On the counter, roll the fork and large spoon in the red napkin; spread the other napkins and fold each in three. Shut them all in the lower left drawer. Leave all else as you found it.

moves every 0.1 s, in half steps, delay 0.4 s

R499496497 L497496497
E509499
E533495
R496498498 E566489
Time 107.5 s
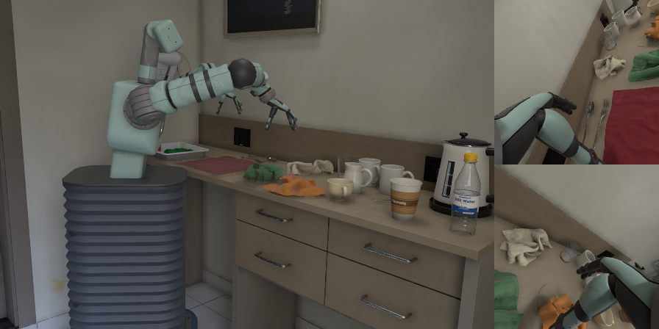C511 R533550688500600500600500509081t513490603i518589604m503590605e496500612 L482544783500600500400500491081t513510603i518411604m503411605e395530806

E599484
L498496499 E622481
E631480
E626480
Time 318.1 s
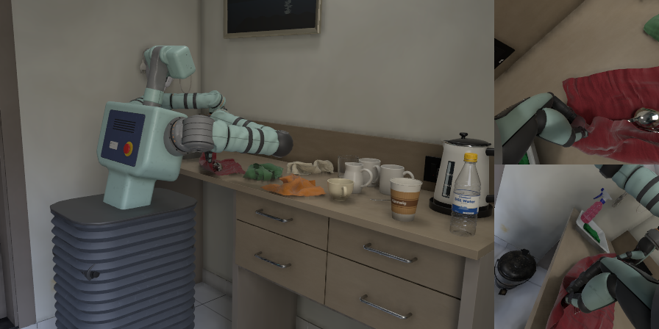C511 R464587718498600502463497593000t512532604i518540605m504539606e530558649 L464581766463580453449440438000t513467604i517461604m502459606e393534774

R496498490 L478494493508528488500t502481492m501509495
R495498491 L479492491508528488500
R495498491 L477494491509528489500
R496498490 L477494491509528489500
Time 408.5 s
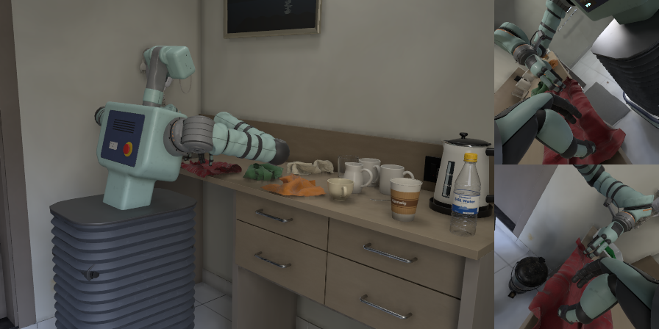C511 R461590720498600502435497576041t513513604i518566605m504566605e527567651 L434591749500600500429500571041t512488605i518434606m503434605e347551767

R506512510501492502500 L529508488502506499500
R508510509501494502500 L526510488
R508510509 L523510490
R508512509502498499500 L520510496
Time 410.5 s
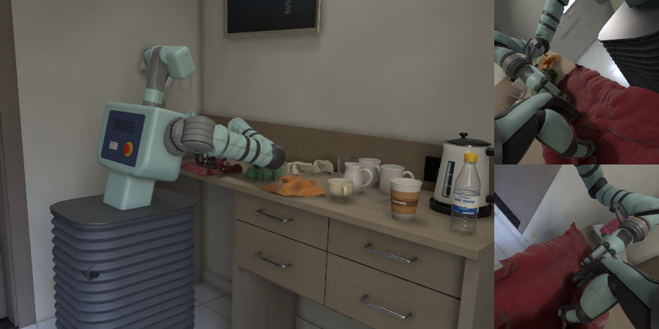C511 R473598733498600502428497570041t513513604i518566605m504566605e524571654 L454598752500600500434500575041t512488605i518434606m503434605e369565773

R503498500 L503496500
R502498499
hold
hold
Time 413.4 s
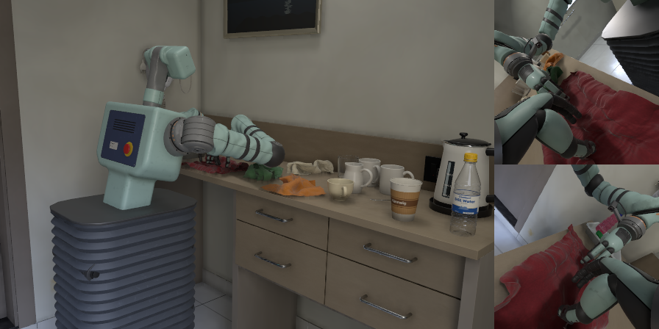C511 R476594735498600503430497571041t513513604i518566605m504566605e524569655 L455594756500600501432500574041t512488605i518434606m503434605e369562773

R480488477500504500500 L471488491500496500500
R480496477 L472496490
R480502477 L471502488
R480506477 L471506488
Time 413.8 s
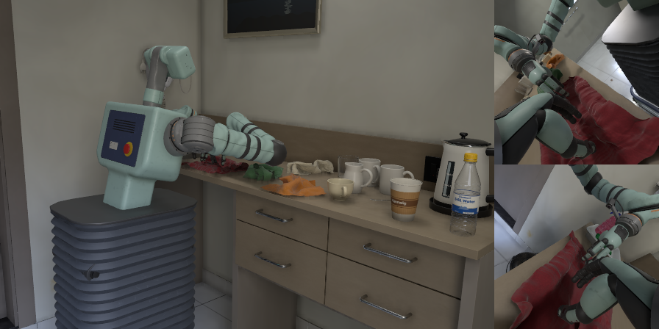C511 R471592731498600502433497574041t513513604i518566605m504566605e525567654 L448591755500600500429500571041t512488605i518434606m503434605e362558772

R480506480 L474506488
R486504483 L481504490
R491502489 L488500492
R496500493 L493498495
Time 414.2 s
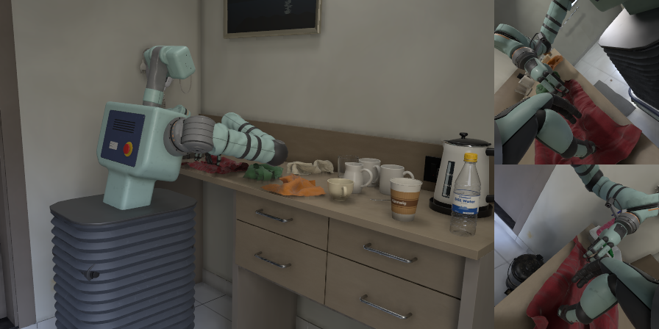C511 R468592727498600502433497574041t513513604i518566605m504566605e526567653 L443592753500600500429500570041t512488605i518434606m503434605e357556771

hold
L500498497
hold
Lt500501500i500498500m500498500
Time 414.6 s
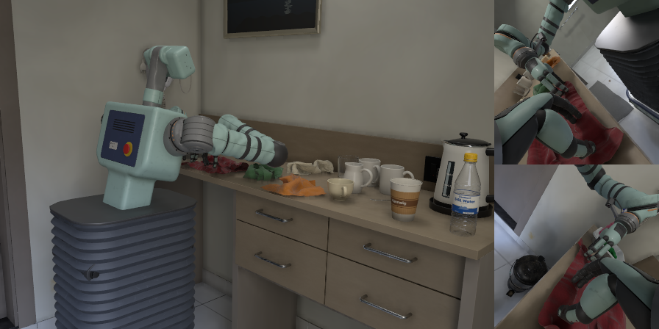C511 R465593725498600502433497574041t513513604i518566605m504566605e526568652 L439593752500600500429500570041t512488605i518434606m503434605e352555769

R499500498 L504496499500502500500t500507500i500492500m500493500
R499502498 L510494499500504500500t500512500i500487500m500487500
R500506497 L517492501500506500500t500513500i500487500m500487500
R500508497 L521492503500508500500
R500508497 L523492502500508500500
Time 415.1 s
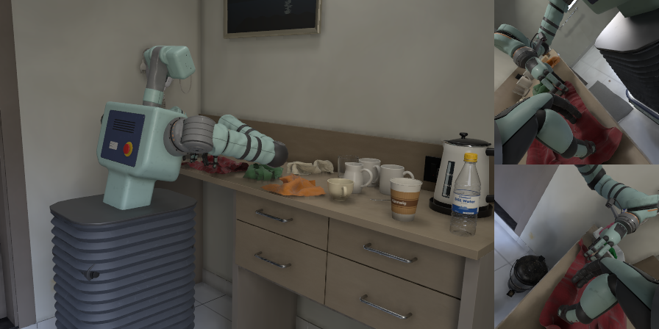C511 R465593725498600502433497574041t513513604i518566605m504566605e526568652 L439593752500600500429500570042t512488605i518433606m503433605e352555769

R500508497 L524492500501508502500
R500508497 L523492502501508502500
R500508497 L523490502502508499500
R497508497 L523492502502508499500
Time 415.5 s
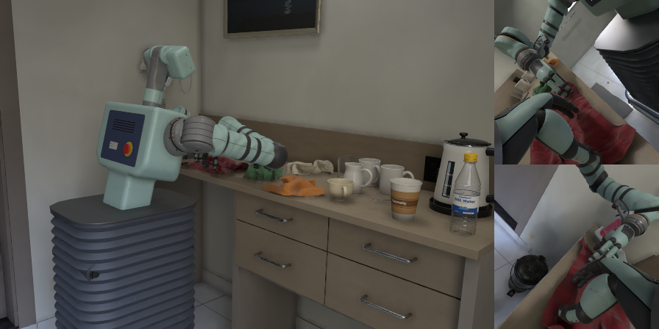C511 R465595725498600502433497574041t513513604i518566605m504566605e526570651 L443592753500600500432500574069t512501605i518420606m503420605e357557771

R497508497 L523492502500508500500
R500508497 L517492501500506500500
R500506497 L511494501502504499500
L507496499
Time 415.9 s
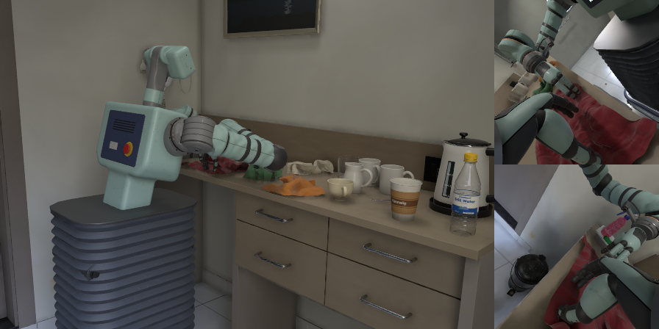C511 R465598725498600502433497574041t513513604i518566605m504566605e525572651 L449591754499600500438499578070t512502605i518419606m503419605e365559773

hold
R502506499
Rt501500501
Rt501502501i500497500m500498500
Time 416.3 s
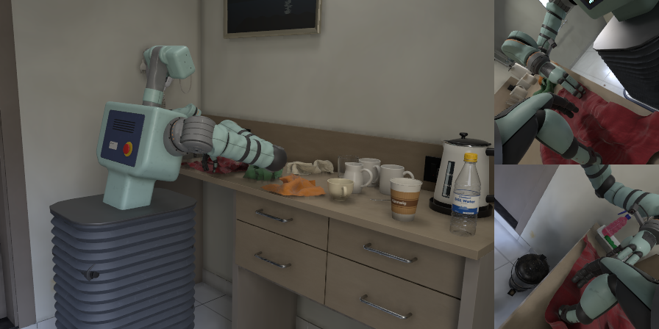C511 R465599724498600502433498574040t512513604i518566605m504566605e525572651 L452590754500600500441499581070t512502605i518419606m503419605e369560774

Rt500504500i500495500m500495500 L503498497
Ri500495500 L507498496
Rt500505500i500495500m500495500 L512498492
Ri500495500m500495500 L516498491
Ri500495500 L521498490
Rt500505500i500495500m500495500 L522498489
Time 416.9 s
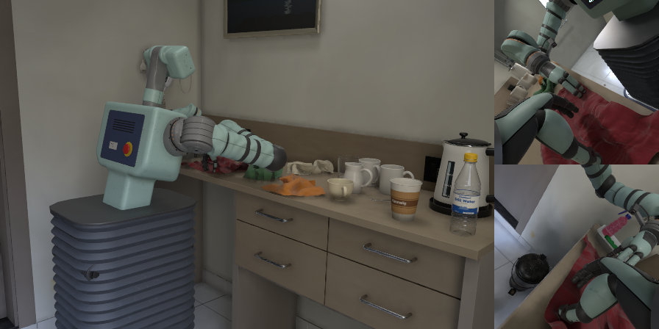C511 R465599724499600502433498574037t512514604i518563605m504563605e525572651 L452591754500600501441499580070t512502605i518419606m503419605e370560774

Ri500495500m500496500 L524498488
Rt500505500i500495500m500495500 L523500490
Rt500505500i500495500m500495500 L523500490
Rt500505500i500495500m500495500 L524500488
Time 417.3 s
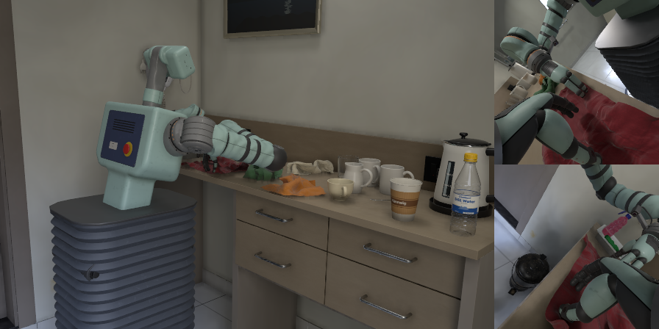C511 R465599724499600502433498574030t512515604i518557605m504558605e525572651 L456591752500600501441499580070t512502605i518419606m503419605e375561774

Rt500506500i500495500m500495500 L522500489
Ri500494500m500495500 L521502490
Rt501506500i500494500m500495500 L519506489
Rt501507500i500494500m500495500 L518508490
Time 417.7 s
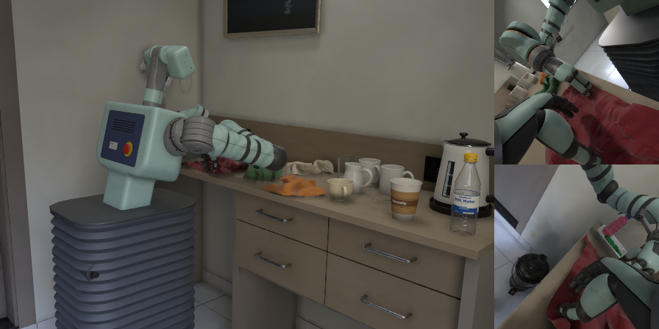C511 R465599724499600502433498574023t512516605i518551605m504552605e525572651 L462591750500600501441499580070t512502605i518419606m503419605e380563774

Rt501507500i500494499m500495500 L516510491
Rt501507500i500494498m500495500 L515512493
Rt500507500i500495498m500495500 L515512495
Rt500507500m500495500 L513512500
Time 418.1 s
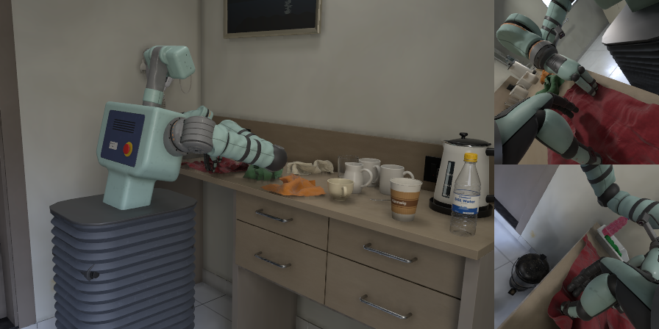C511 R465599724499600502433498574015t512519605i518546606m504547605e525572651 L466592748500600501441499580070t512502605i518419606m503419605e384564774

Rt500507500 L513512500
Rt501505499i500501500m500499499 L513510502
Rt501510497i499497499m500497498 L514504507
Rt502512496i499494498m500496498 L513500509t500501500
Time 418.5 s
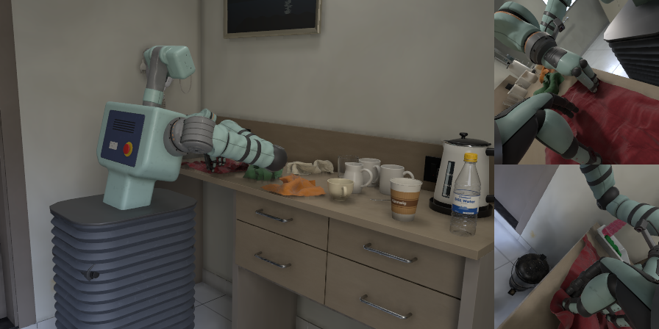C511 R465599724499600502433498574003t512525605i518539604m504541605e525572651 L470596747500600501441499580070t512502605i518419606m503419605e387566773

L509498508t500496500i500502500m500502500
L505498506t501491501i500505501m500503500
Li500505501
Rt501512497 Li500504500m500503500
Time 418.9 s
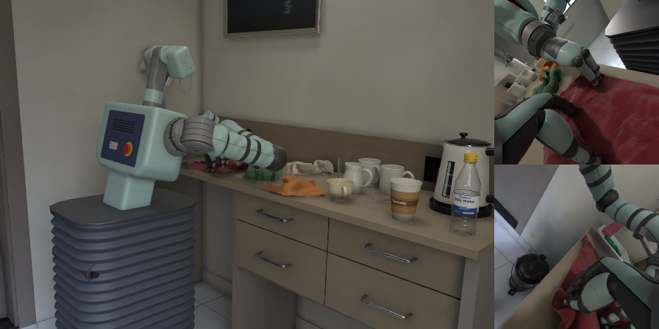C511 R465599724498600502433497574000t512528605i518540605m504540605e525572651 L473598748500600500441499581070t512502605i518419606m503419605e391568772

Lt500499500i500501500
Lt500502499i500499499m500501500
Ri499494498m501495498 Lt499503499
Lt499503499i500498499
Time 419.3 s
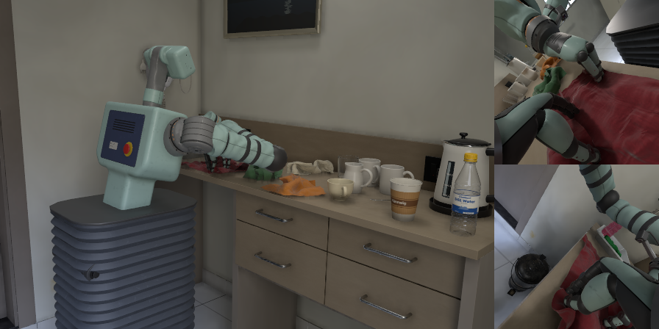C511 R465599724498600502433497574000t512528605i518539604m503539606e525572651 L474598749500600501441499581061t513496606i518423606m503422605e392568772

L500498500i500499500m500501500
Lt500501500
L500498500i500501500
hold
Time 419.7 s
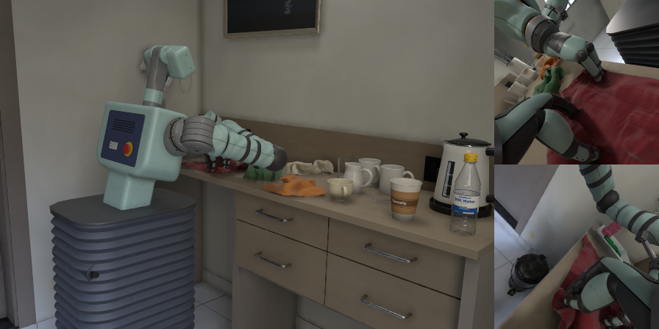C511 R465599724498600502433497574000t512528605i518539605m504539606e525572651 L474598749500600501441499580061t513497605i518423606m503423605e392568772

hold
L499498498
Rt501514496i499492497m499495497 Lt500501500i500499500
R497504497t502518493i498490495m500493496
R497502497t502519493i498489495
R496498495 L500496500
R493494492i496492496 L499494498
R491492489
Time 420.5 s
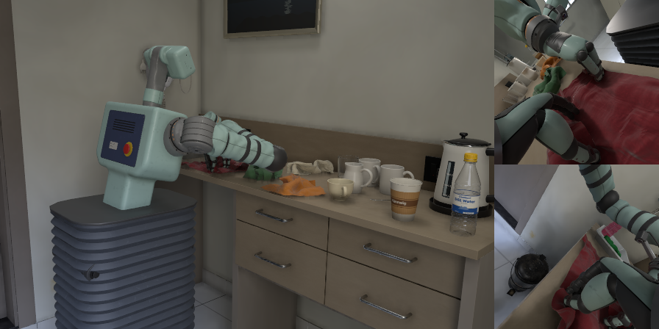C511 R465599724498600502433497574000t512529605i518539604m503539606e525572651 L474598749500600501441499580062t513498605i518424605m503424605e392568772

R490492488
R490494488
R488496486 L502498499
R488498486
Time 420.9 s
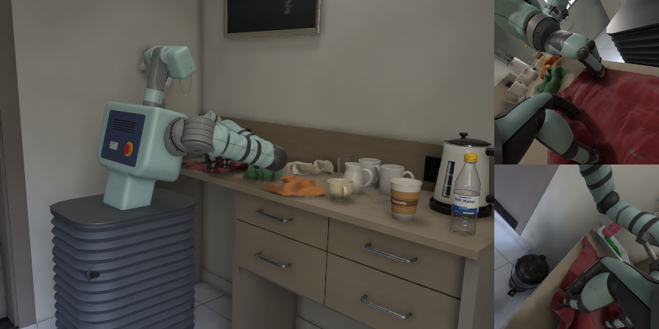C511 R464598724498600502433497574000t513528605i519537604m507539606e525571651 L474598750500600500441500580062t513498605i518423606m503424605e391567772

R488498486
R488498486
R487496488 L499496498
R487496488e497508500
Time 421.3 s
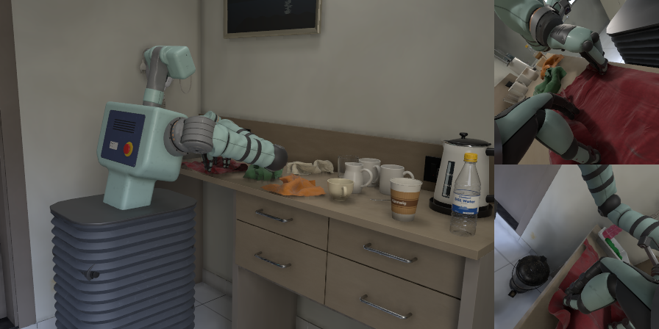C511 R461598721498600502433497574000t513528605i518537604m506539606e525571651 L474598750500600500441499580062t513498605i518423606m503424605e392567772

R490498488e496510498
R492498491 L502498499
R493496492
Rt502520493
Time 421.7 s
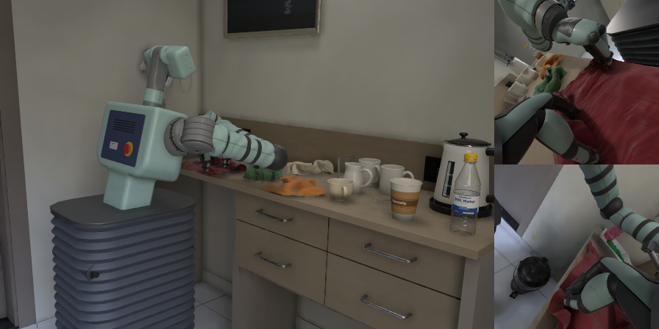C511 R459597719498600502433497574000t513528605i518537604m506539606e525572651 L474598750500600501441499580062t513498605i518423606m503424605e392567772

hold
hold
hold
L496496495t500498500i500501500m500501500
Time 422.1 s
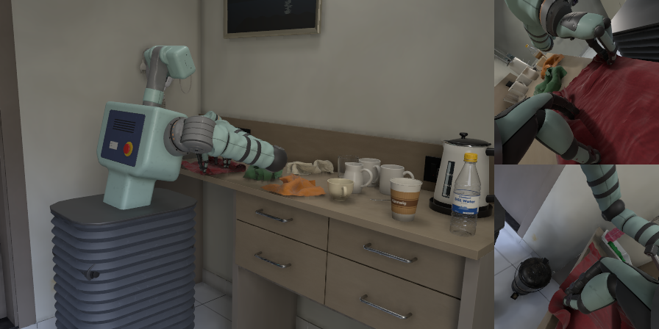C511 R457597717498600502433497574000t513528605i518537604m506539606e525572651 L475598750500600500441499580062t513498605i518423606m503424605e392567772

L492494494t500493500i500504500m500503500
L489492491t501487500i500508500m500505500
L484490487t501484499i500511500m500506499
L478488490500498500500t501485498i500511499m500507499
L472484492500494500500t500486498i500511499m500509499
L469482498498492501500t499504500i500501500m500503501
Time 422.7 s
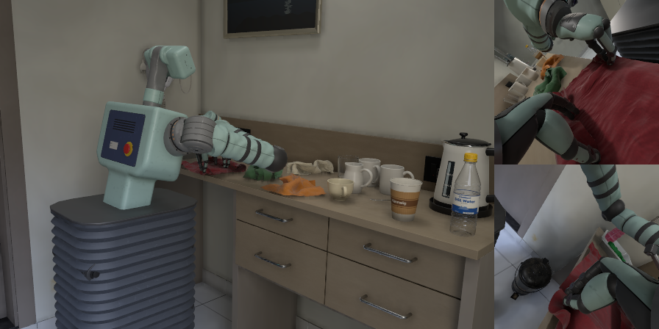C511 R457597718498600502433497574000t513528605i518537604m506539606e525572651 L474597749500600501441499580057t513495605i518425605m503426605e391567772

L470482502498490501500m500501501
L471482504500490500500i500496501
R500498497500502500500 L483488502i500498500
hold
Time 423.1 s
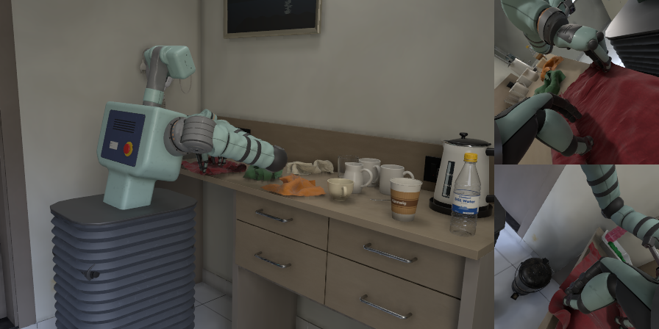C511 R457597718498600502433497574000t513528605i518537604m506539606e525572651 L469595748500600501439499579032t514479604i518437605m503433604e386566773

hold
hold
Lt500495500i500505500m500505500
hold
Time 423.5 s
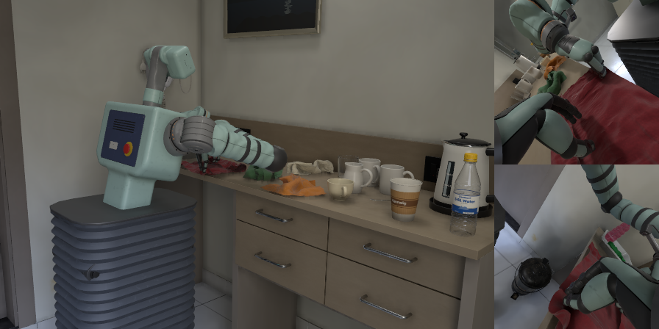C511 R457597717498600502434497575000t513528605i518537604m506539606e525572650 L464592749500600500434500575039t513486604i518435605m503434605e380563774

Lt500495500i500505500m500505500
Lt500496500i500505500m500505500
Lt500496500i500505500m500505500
Lt500496500i500505500m500505500
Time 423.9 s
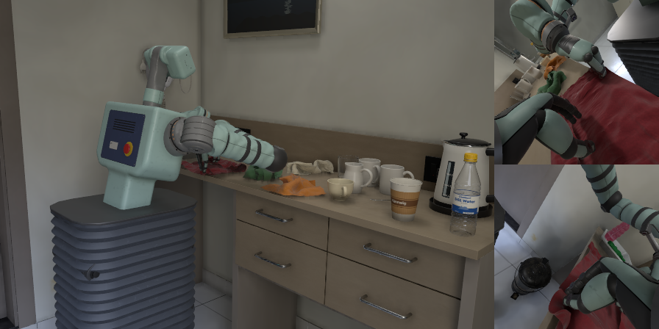C511 R457597717498600502434497575000t513528605i518537604m506539606e525572650 L464593749500600500434500575039t513486604i518435605m503435605e380563774

Lt500496500i500505500m500505500
Lt500496500i500505500m500505500
Lt500496500i500505500m500505500
Lt500496500i500505500m500505500
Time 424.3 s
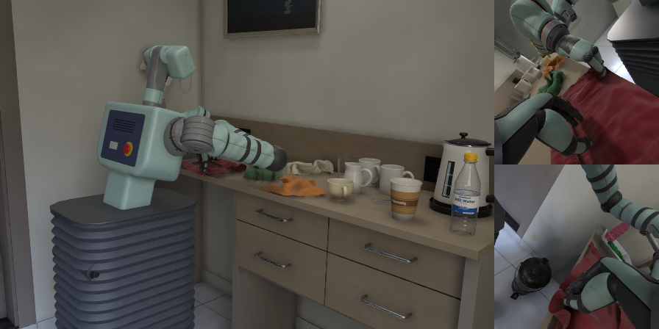C511 R457597717498600502434497575000t513528605i518537604m506539606e525572650 L464593749500600500434500575025t513480604i518443605m503442605e380563774

Lt500496500i500505500m500506500
Lt500496500i500505500m500506500
Lt500495500i500505500m500506500
Lt500495500i500506500m500506500
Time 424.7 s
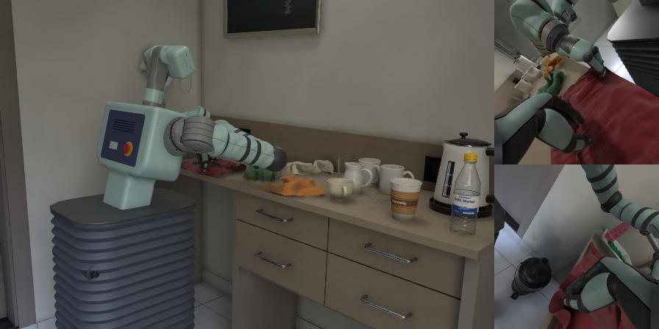C511 R457597717498600502434497575000t513528605i518537604m506539606e525572650 L464593749500600500434500575015t513476604i518449605m503448605e380563774

Lt500495500
Lt500495500
Lt500495500
Lt500498499i500502499m500501499
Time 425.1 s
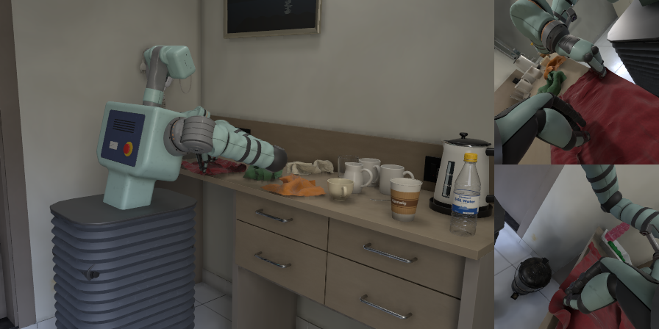C511 R457597717498600502434497575000t513528605i518537604m506539606e525572650 L464593749500600500434500575004t513471605i518454606m503455606e380563774

Lt500495498i500505498m500502499
Lt501491496i499507497m500503498
Lt500496499i499503499m500501500
hold
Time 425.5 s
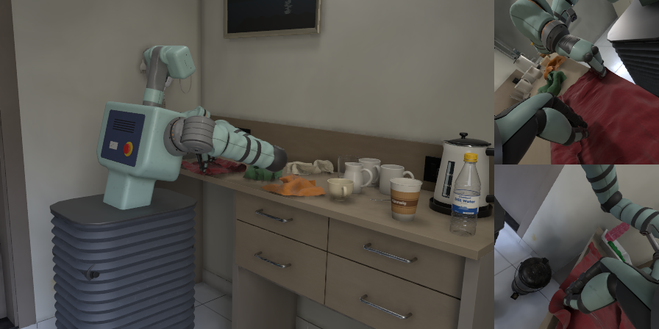C511 R457597717498600502434497575000t513528605i518537604m506539606e525572650 L464593749500600500434500575000t513467605i518457606m503458606e380563774

Li500503499
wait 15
L499496496
hold
hold
L497496497
L493494498t501501500i500498500m500496500
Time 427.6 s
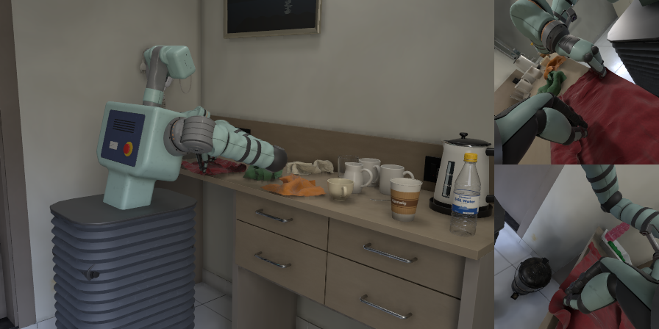C511 R457597717498600502434497575000t513528605i518537604m506539606e525572650 L464593749500600500434500575000t512466604i518458605m503459605e380563774

L486494499500498500500t500511501i501488502m499485502
L480494499500496500500t500520501i500478501m500477501
L476492500500496500500t500520500i499481500m501482500
L472492501500496500500i499486498m501487498
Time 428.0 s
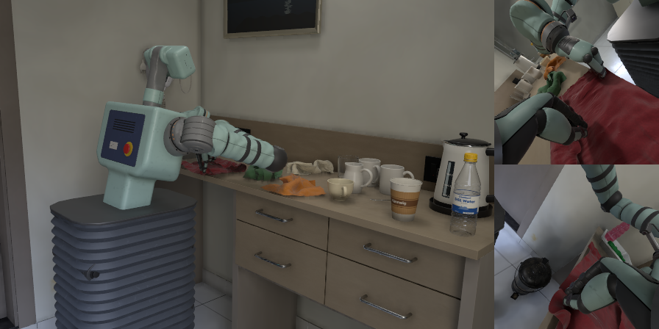C511 R457597717498600502434497575000t513528605i518537604m506539606e525572650 L464592748500600500434500575000t512466604i518458605m503459605e380563774

L470492499500496500500
L472492501500496500500m500497500
L472492501500496500500i500498500
L470492499500496500500
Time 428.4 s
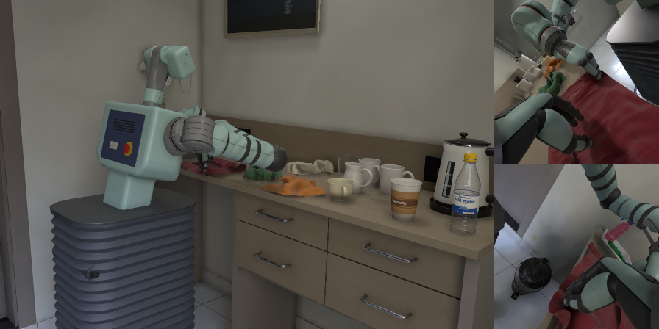C511 R457597717498600502434497575000t513528605i518537604m506539606e525572650 L458591749500600500432500573034t512485605i518438606m504438606e373561774

L470496499
L472500498
L472500498
L472500498
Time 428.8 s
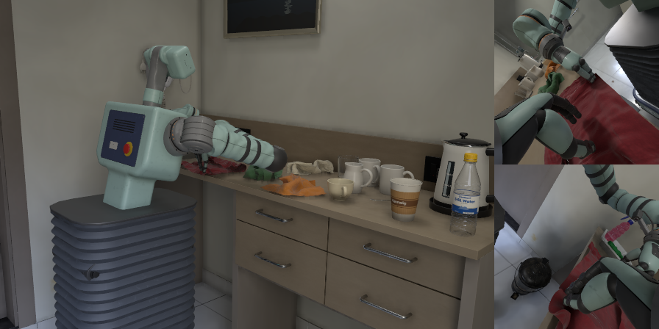C511 R457597718498600502434497575000t513528605i518537604m506539606e525572650 L453590749500600500430500571040t512487605i518434605m504434605e368559773

L470502496
L470502496
L470502496
L472500498
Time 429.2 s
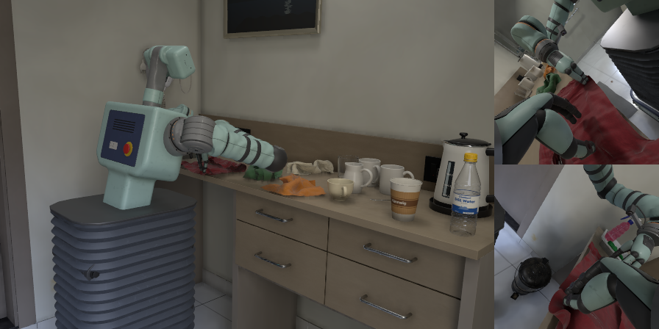C511 R457597718498600502434497575000t513528605i518537604m506539606e525572650 L446591750500600500429500571041t512487605i518434605m504435606e360557772

L475502498
L478508496
L486516496
L493520498
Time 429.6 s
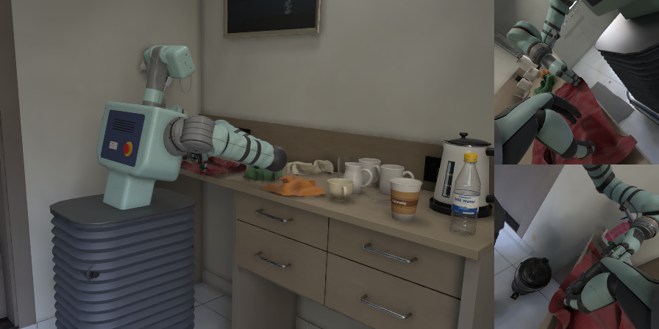C511 R457597717498600502434497575000t513528605i518537604m506539606e525572650 L439592750501600500429500571041t512487605i518434605m504435606e352554769

L497520497
L499518496
L499512496
L497506497
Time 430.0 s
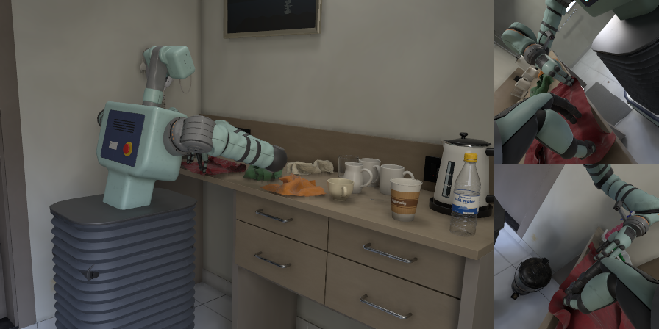C511 R457597717498600502434497575000t513528605i518537604m506539606e525572650 L436595749500600500429500571041t512487605i518434605m504435606e349553768

hold
Lm500499500
hold
hold
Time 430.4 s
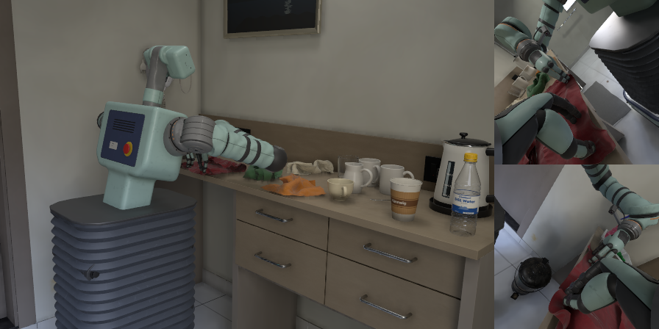C511 R457597718498600502434497575000t513528605i518537604m506539606e525572650 L435599749500600500429500571040t512488605i518434605m504435605e348555768

Lt501495500i500505500m500505500
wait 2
Lt500495500i500505500m500505500
Lm500505500
Lt500496500i500505500m500505500
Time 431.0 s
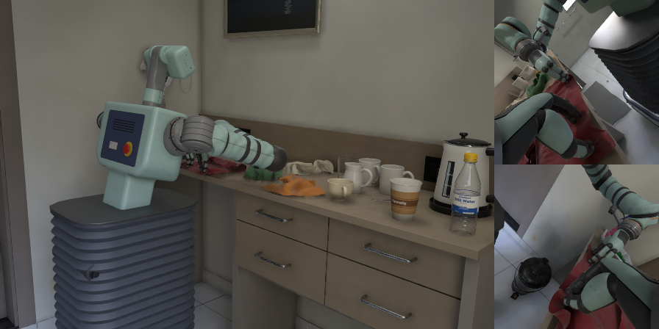C511 R457597717498600502434497575000t513528605i518537604m506539606e525572650 L435599749500600500429500571036t512485604i518437605m503437605e348555767

Lt500496500i500505500m500505500
Lt500495500i500506500m500505500
Lt500495500i500506500m500505500
Lt500495500i500502499m500505500
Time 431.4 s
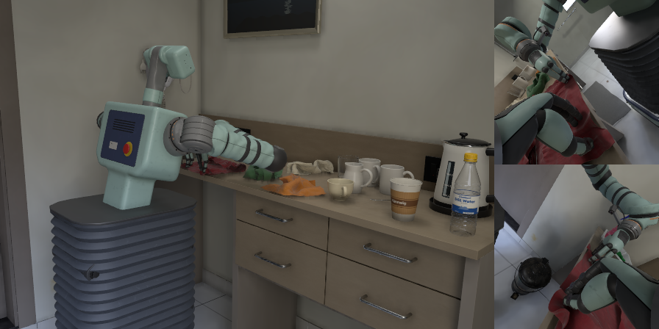C511 R457597717498600502434497575000t513528605i518537604m506539606e525572650 L435599749500600500429500571029t513482605i518439606m503443605e348555767

Lt500495500m500505500
Lt500495500m500505500
Lt500495500m500505500
Lt500495500m500506500
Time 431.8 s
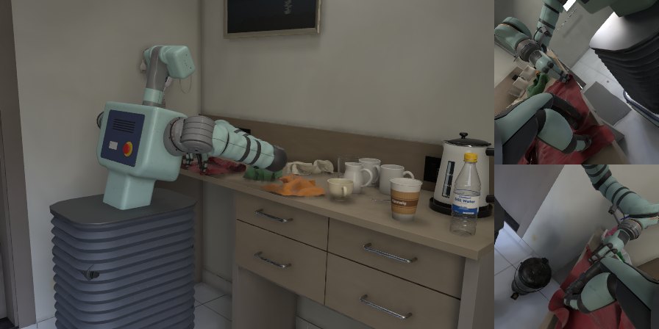C511 R457597717498600502434497575000t513528605i518537604m506539606e525572650 L435599749500600500429501571020t513477605i518440606m504448605e348555767

Lt500495500i500499501m500506500
Lt500495500m500501500
Lt500494499i500499500m500500499
Lt500494499
